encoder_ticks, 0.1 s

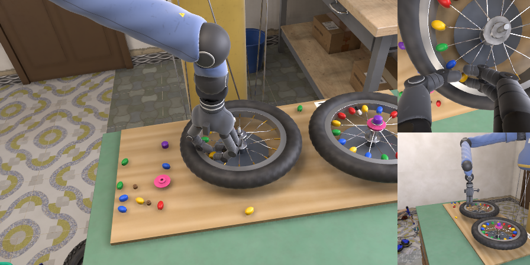R joints 80 35 -110 99 -70 -9 99, 681 -198 86, -8 -4 -100, 58 81 -8, 5, tips 0 -16 159, 15 8 158, -15 15 161. Torso joints 878. Camera 1360 -313 789, -74 9 -67, 22 97 -11
2955,2447,796,3170,1251,1941,3179,5,0,-16,159,15,8,158,-15,15,161,878

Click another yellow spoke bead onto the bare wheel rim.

2951,2447,796,3169,1254,1939,3177,0,0,-11,156,15,7,158,-15,7,157,878
